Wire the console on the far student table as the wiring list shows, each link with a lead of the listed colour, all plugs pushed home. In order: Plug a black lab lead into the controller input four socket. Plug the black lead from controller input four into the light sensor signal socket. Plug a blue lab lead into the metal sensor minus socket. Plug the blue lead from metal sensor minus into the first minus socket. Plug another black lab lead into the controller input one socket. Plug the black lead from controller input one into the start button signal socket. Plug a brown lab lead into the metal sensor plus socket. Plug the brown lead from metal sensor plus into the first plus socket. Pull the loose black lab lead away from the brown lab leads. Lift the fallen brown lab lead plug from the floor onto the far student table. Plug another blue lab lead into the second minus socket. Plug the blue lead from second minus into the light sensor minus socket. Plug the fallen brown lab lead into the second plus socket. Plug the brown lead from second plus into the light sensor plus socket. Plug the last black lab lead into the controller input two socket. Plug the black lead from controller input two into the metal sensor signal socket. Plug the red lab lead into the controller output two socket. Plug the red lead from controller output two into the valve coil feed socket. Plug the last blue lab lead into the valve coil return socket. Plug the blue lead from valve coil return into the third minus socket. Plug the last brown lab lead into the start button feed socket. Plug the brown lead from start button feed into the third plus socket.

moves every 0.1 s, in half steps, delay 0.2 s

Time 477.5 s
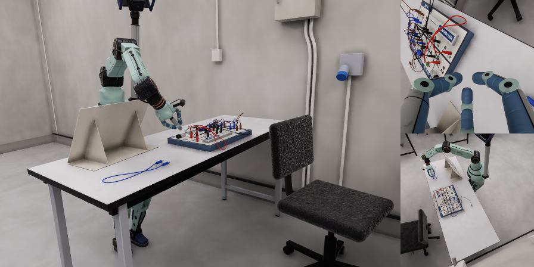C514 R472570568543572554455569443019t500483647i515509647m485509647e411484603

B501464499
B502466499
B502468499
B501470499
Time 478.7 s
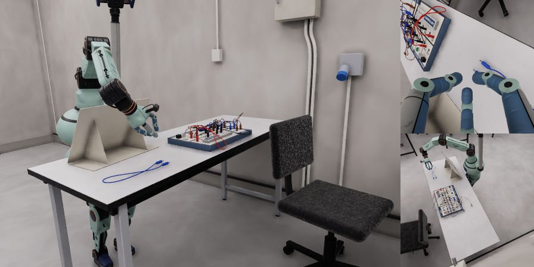C514 R450570539543572554455569444019t500483647i515509647m485509647e389484575

hold
hold
hold
hold
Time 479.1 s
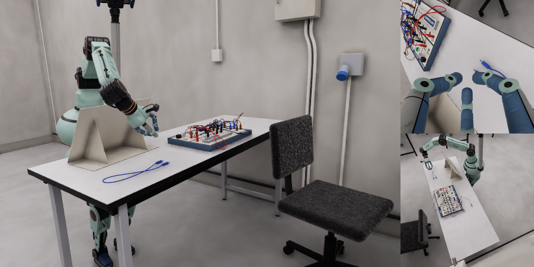C514 R450570540543572554455569443019t500483647i515509647m485509647e389484575

R504538502
R505574503
R506590501
R506586501500498500500
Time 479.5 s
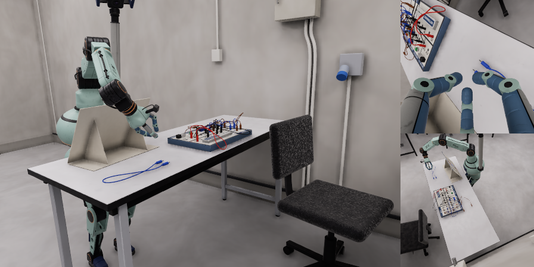C514 R450573540543572554455569443019t500483647i515509647m485509647e390486574

R505572503
R505556503
R502530501
hold
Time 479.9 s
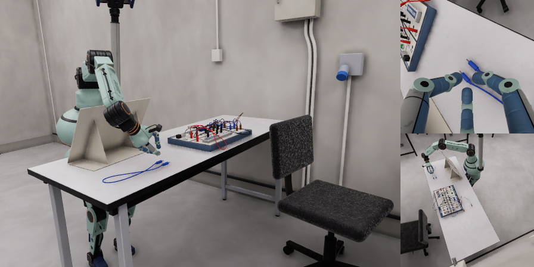C514 R452591540542572555456570443019t500483647i515509647m485509647e392500571

hold
hold
R514526521500502500500
R527550540500504500500
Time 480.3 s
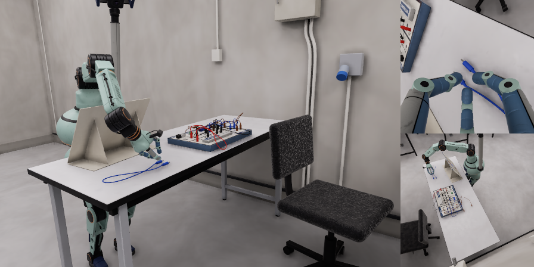C514 R452595540543572555456569443019t500483647i515509647m485509647e392502571

R521550533
R511536514
R503526504
R502518501
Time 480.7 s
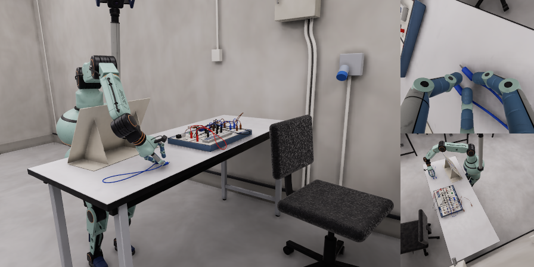C514 R456602546544572554455569444019t500483647i515509647m485509647e395505572

R500512500
hold
Ri501504502m500504501
R501506503i502505502m500505501
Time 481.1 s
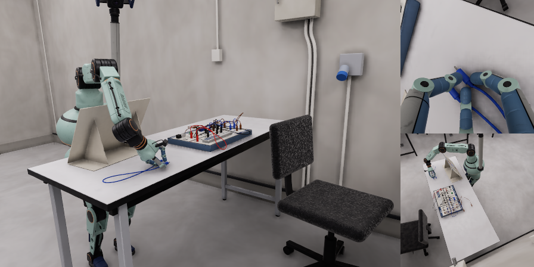C514 R456606546544572554455569444016t500483647i514506645m485506646e395508572

Ri490497499m511497499
Ri482493489m518493490
Rm516493490
Ri489497493m510498493
Ri490500495m509501495
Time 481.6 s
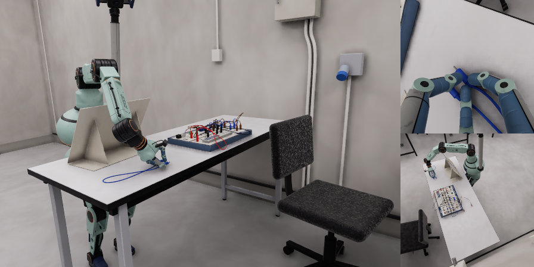C514 R456606546544572554455569444008t500483646i509503645m491503645e395508572

Ri491501496
Ri491500496
hold
hold
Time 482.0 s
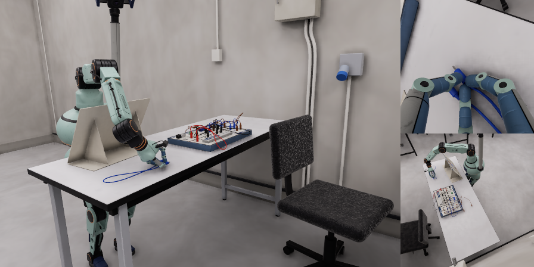C514 R456607546544572554455569444007t500483646i508501643m491501643e396508572

hold
R500496500
R500490500
R500482500
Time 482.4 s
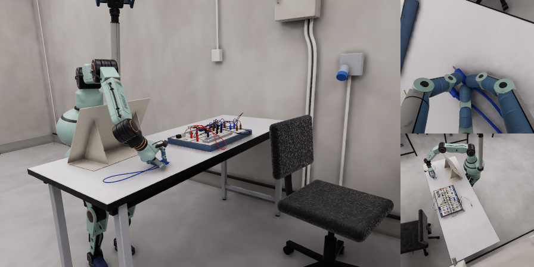C514 R456607546544572554455569444007t500483646i508502643m491501643e396508572

R500472500499498497500
R502452505493490492500
R503434513488482485500
R505426516480472474500
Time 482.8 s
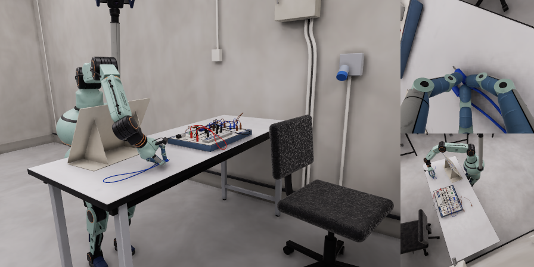C514 R456604546544572554455569444007t500483646i508502643m491502643e395505572

R503432515472464468500
R505432516468460466500
R506434519468458466500
R508438524470458467500
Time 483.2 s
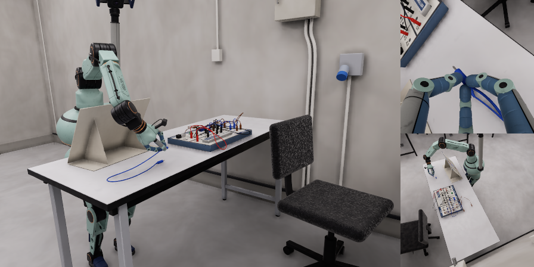C514 R457588549547572551480565426007t500483646i508502643m491502643e395489576

R509444531470458467500
R513452540471456469500
R515458550471454469500
R517470556472452470500
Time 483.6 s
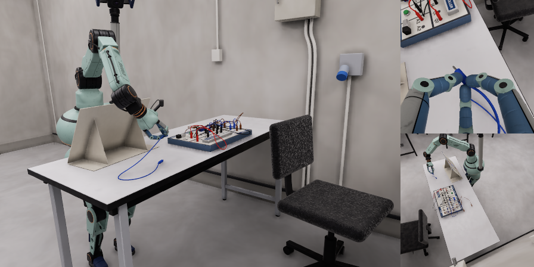C514 R459575555549572548520545413007t500483646i508502643m491502643e393475582

R518480558473452469500
R518488561475452469500
R520494562475452469500
R520498562475452469500
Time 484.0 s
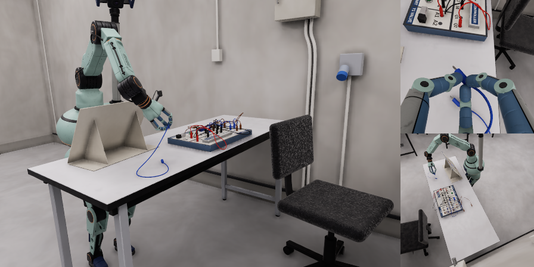C514 R462568566549572549557516419007t500483646i508502643m491502643e394466589

R519500564475452469500
R519500564475452469500
R518500561475452469500
R518500561475452469500
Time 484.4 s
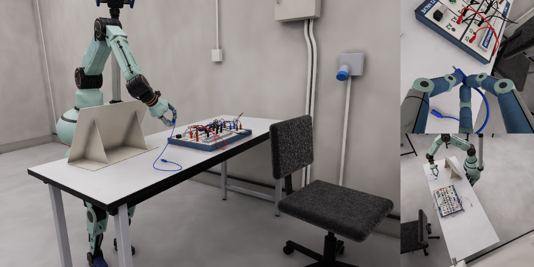C514 R467567580547571552582487445007t500483646i508502643m491502643e398462595

R518500561476452468500
R518500561476452468500
R519500559476452468500
R518500561477452466500
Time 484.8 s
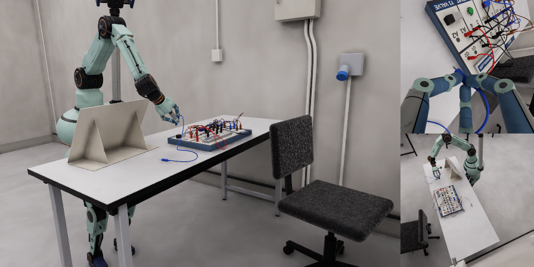C514 R471567594544571555589459482007t500483646i508502643m491502643e401460601

R518500561479452467500
R518504561479452467500
R518508558479454467500
R518516556477452466500
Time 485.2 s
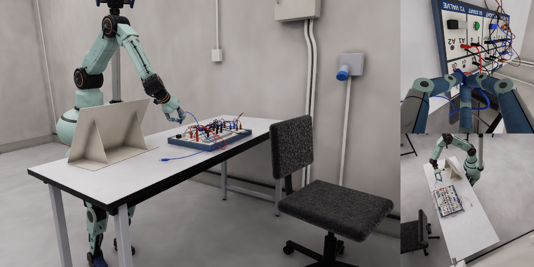C514 R475567607541570558576438521007t500483646i508502643m491502643e404459606

R516528553479454467500
R513552540487468478500
R506570523494484490500
R504568511497494496500
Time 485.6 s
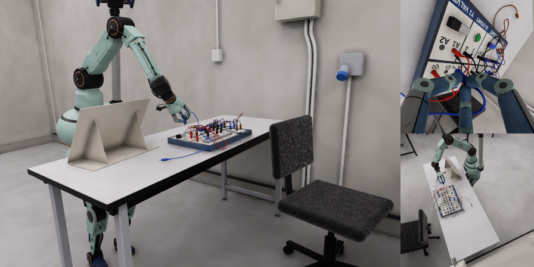C514 R479571620538571560545429555007t500483646i508502643m491502643e409460611

R501552503499498497500
R500530500
hold
hold
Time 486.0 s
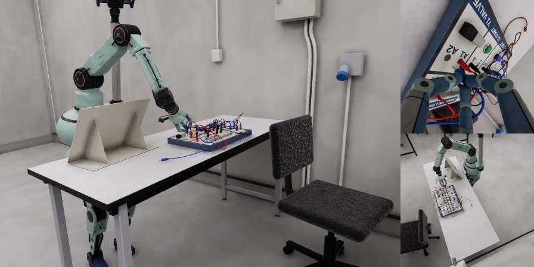C514 R480585623537570561537429560007t500483646i508502643m491502643e415469609

hold
hold
hold
hold
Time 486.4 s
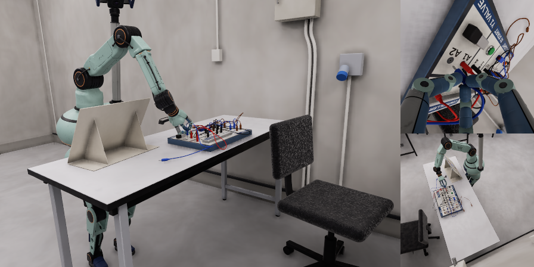C514 R480586623537570561537429560007t500483646i508502643m491502643e415470609

hold
hold
hold
R496508503
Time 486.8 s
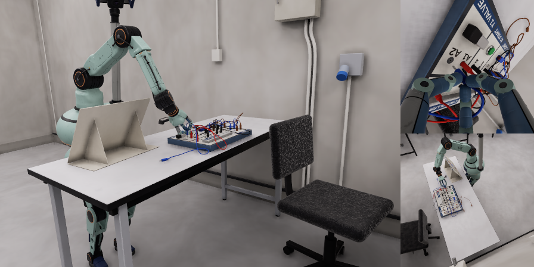C514 R480586623537570561537429560007t500483646i508502643m491502643e415470609

R494514504499500497500
R494512504
R497508501
R500508500
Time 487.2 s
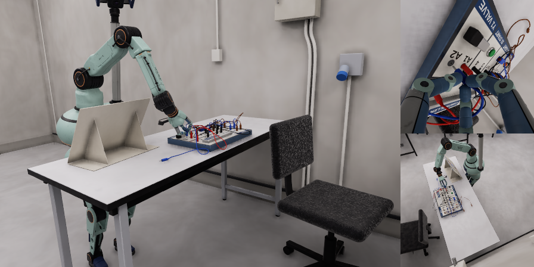C514 R480587623537570560536429560007t500483646i508502643m491502643e416471608

R501508498
R501506498
R500506500
hold
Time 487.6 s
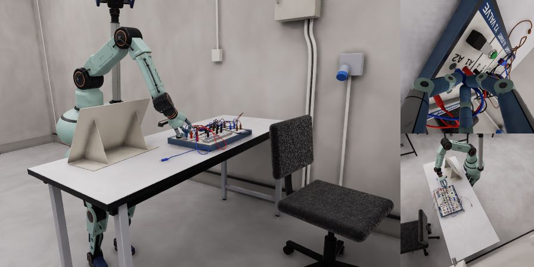C514 R479589623538570560536429560007t500483646i508502643m491502643e416472608

hold
hold
R500504500
R501508498
R501512498
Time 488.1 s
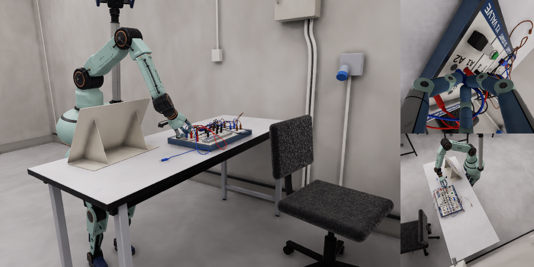C514 R479590623538570560536429560007t500483646i508502643m491502643e416472608

R500516500
R498516499
R499516497
R498518499
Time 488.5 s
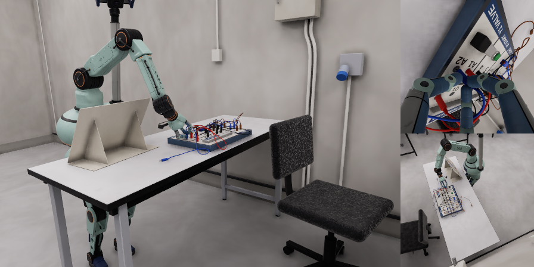C514 R479592623538570560536429560008t500483646i508504643m491504643e417474607

R500522500i491494495m510495494
R500524500
R501520503499500502500
R501518503i491493495m509494495
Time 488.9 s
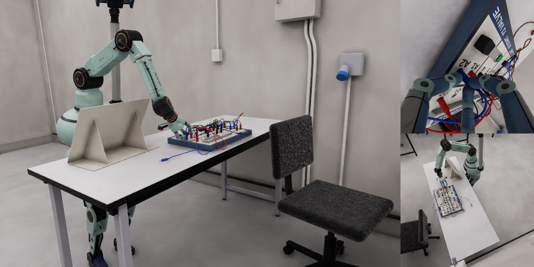C514 R479594622538570561536428560010t500483646i508507643m491506643e417475607

hold
hold
R503506504i507500503m493500503
R503496504i509500504m492500504
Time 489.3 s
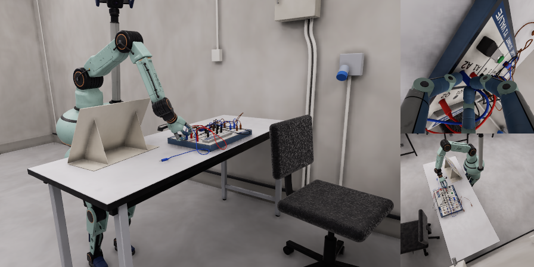C514 R479594622538570561536428560012t500483647i508509643m491509643e418476606

R503492504i510500504m491501504
R501490503i507501503
R500490500i501500500m500501500
R500490500i498500499
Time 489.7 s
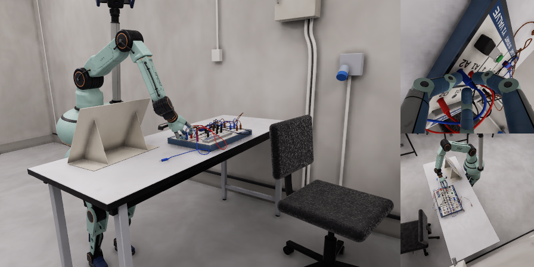C514 R479593623538570560536429560020t500483647i516508647m484508647e417475607

R497488496
R494482490
R489470481
R488458476
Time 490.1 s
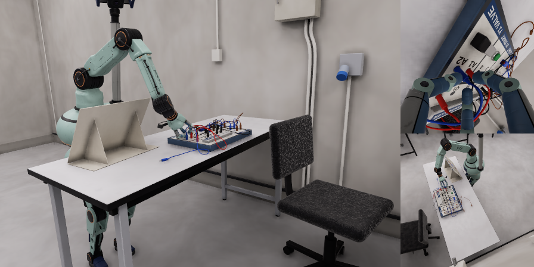C514 R479590622538570560536429560019t500483647i516508647m484509647e416473607

R491432482499494506500
R497414487495488515500
R498424465486486529500
R495450435477486540500
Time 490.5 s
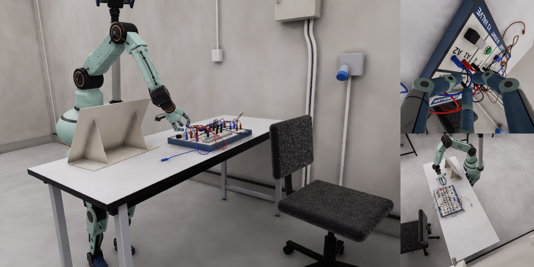C514 R476578618534572561537431562019t500483647i515508647m484509647e412466608

R494478419468492549500
R493498416462498553500
R494510423457502550500m501499500
R494514428452506545500
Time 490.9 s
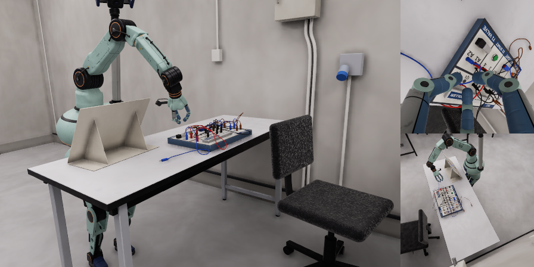C514 R474570606509586550548452574019t500483646i515509647m484509647e410462610

R493516434450508542500
R492518436446510540500
R493522443443512536500
R493528447443512534500
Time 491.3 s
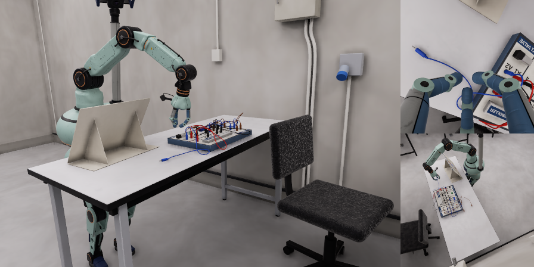C514 R471572588476596516561502579018t500483646i515508647m485508647e417470612

R492538453442510531500
R492546462440508530500
R492554476437504526500
R491558487441500524500
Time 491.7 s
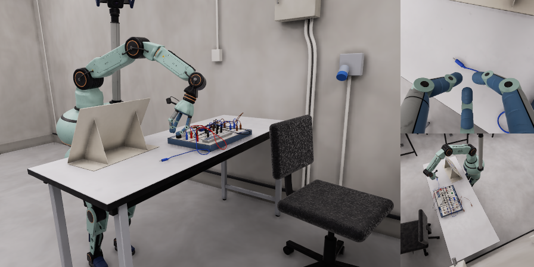C514 R468579576453586481562547563018t500483646i515508646m485508647e426482615

R489564490461498516500
R488564492481498506500
R492538494
R496514498
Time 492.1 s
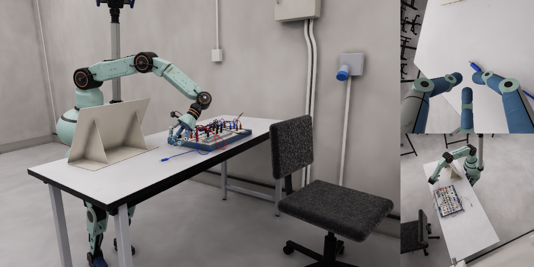C514 R466591571441568456554574541018t500483646i515508646m485508647e434499621

hold
hold
R484528492502496501500
R470554485502494501500
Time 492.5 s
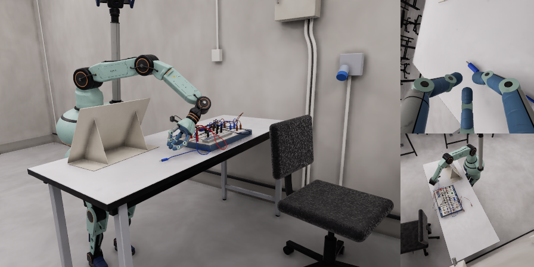C514 R465594571441567455553574540018t500483646i515508646m485508647e434503621

R476554486
R488538492
R495526497
R498518499
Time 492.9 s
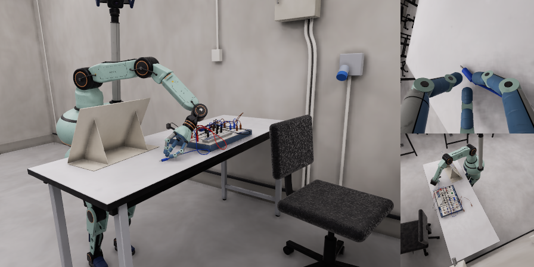C514 R461603568442567454552574542018t500483646i515508646m485508647e434506619

R500512500
Rm499502501
Ri500504501m499504501
Rm499505501
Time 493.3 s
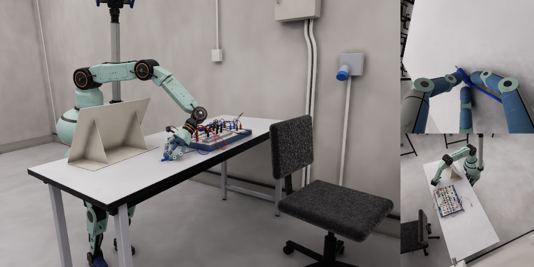C514 R461606568442567453552574542016t500483646i515505646m486505646e434508618

Ri489497498m511497498
Ri482493490m518493489
Rm517493490
Ri490498494m511497493
Ri492501497m509501496
hold
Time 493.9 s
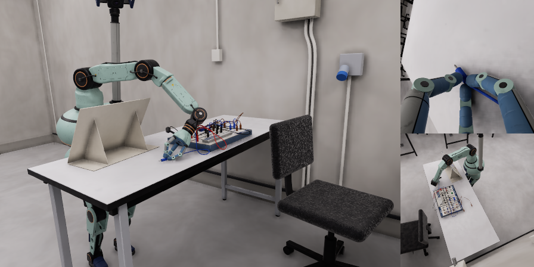C514 R460607568442567454552574542006t500483646i508501643m492500642e434509618

Rm508501496
hold
hold
hold
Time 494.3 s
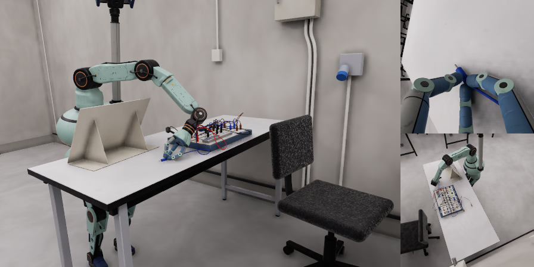C514 R460607568442567454552574542006t500483646i508502643m493501642e434509618

R500496500
R500490500
R500482500
R502472501498500499500
R505440507493502492500
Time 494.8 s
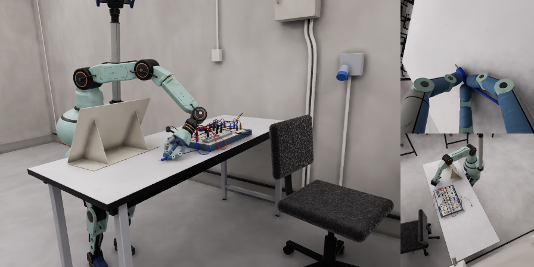C514 R460606568442567454552574542006t500483646i508503643m492501642e434508618

R512408517485506481500
R515390523480510469500
R520388528475514461500
R531396545476512454500
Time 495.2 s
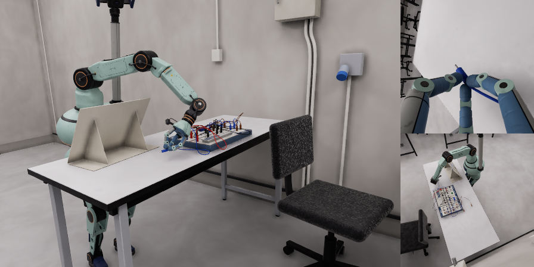C514 R462593570446568451558573537006t500483646i508503643m492501642e432495620

R544412563480508452500
R558442581484506452500
R567470593488506453500
R572490597492506453500
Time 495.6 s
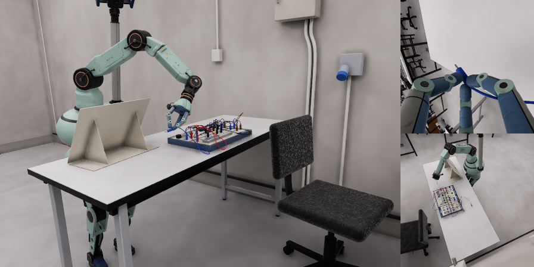C514 R469571579466574442582554520006t500483646i508503643m492501642e425471629

R570498596498504452500
R570500596502506452500
R571500599507508452500
R570502596509510451500
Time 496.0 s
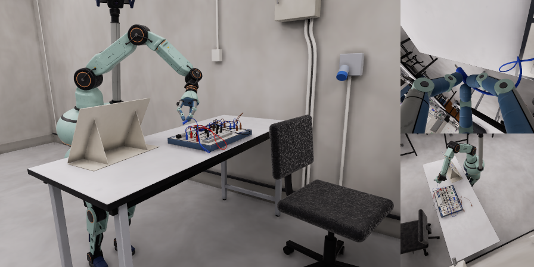C514 R485567599490577437596523513006t500483646i508503643m492501642e424465641

R572502597512510450500
R573500595517512453500
R573500595521512454500
R573502595524512454500
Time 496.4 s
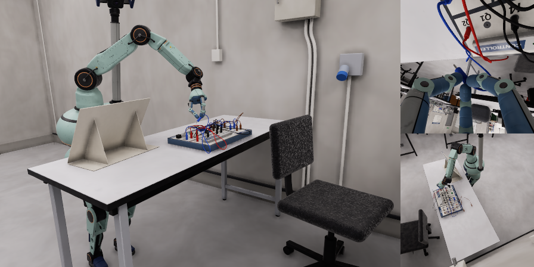C514 R499567618512579440599491507006t500483646i508503643m492501642e424464650

R572502597526514453500
R571502594529514456500
R572506593532514460500
R572516593535516462500
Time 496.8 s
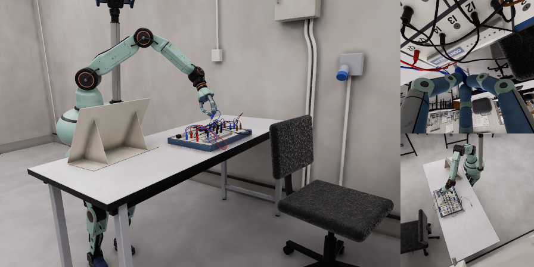C514 R518567642537579452588453491006t500483646i508503643m493501642e426467658

R568532586536516464500
R548558560525510477500
R525576531512504490500
R510572512
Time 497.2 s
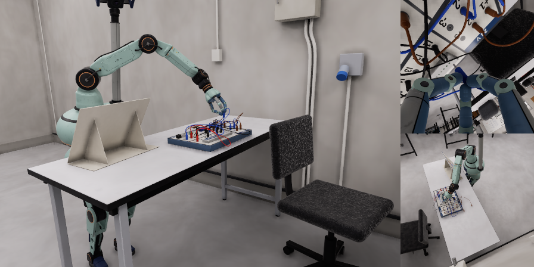C514 R534571662554577465570436467006t500483646i508503643m493501642e430476665

R504556502
R499532497
R500510500501498498500
hold
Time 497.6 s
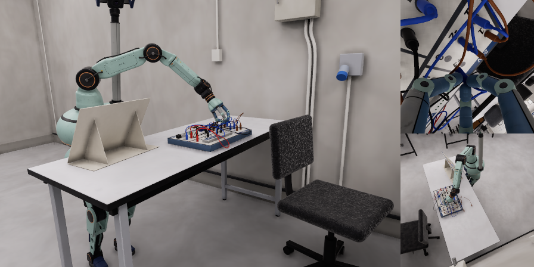C514 R537585667556576468566435463006t500483646i508503643m493501642e434487667

R500500500
hold
R501500498
R501488498501492507500
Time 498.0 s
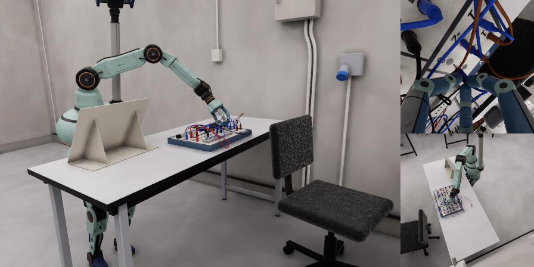C514 R537586667557576468566435463006t500483646i508503643m493501642e434487667

R501476498503482517500
R501470498504478518500
R502470496508476515500
R501470498509472513500
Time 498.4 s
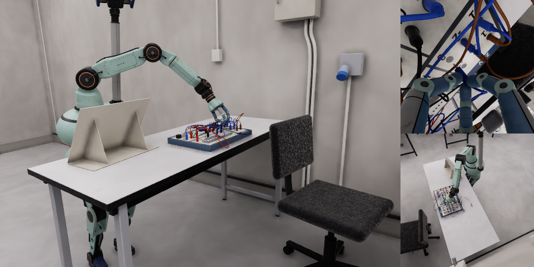C514 R537584667554580473572439467006t500483646i508503643m493501642e434485665

R501470498508472511500
R499472497510472507500
R500470496509470505500
R500472496508470502500
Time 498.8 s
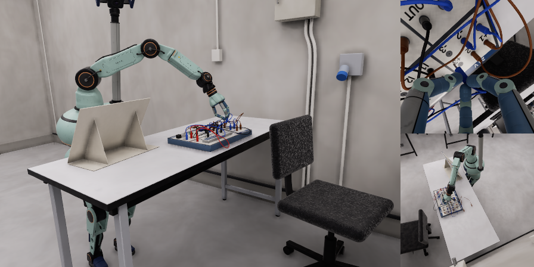C514 R537578666550585485582448478006t500483646i508503643m493501642e433480660

R502472496510470498500
R499480493509470496500
R500488491507472495500
R499506493505474494500
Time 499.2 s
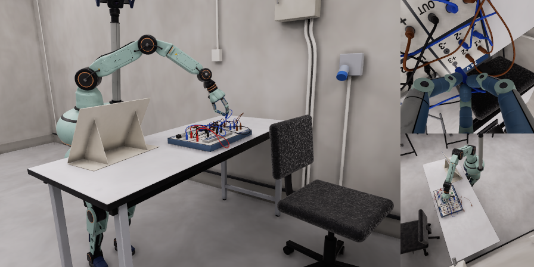C514 R537571666550587504587450495006t500483646i508503643m493501642e431475654

R500520496504474493500
R500528496503476490500
R499530497501476489500
R499530497499478488500
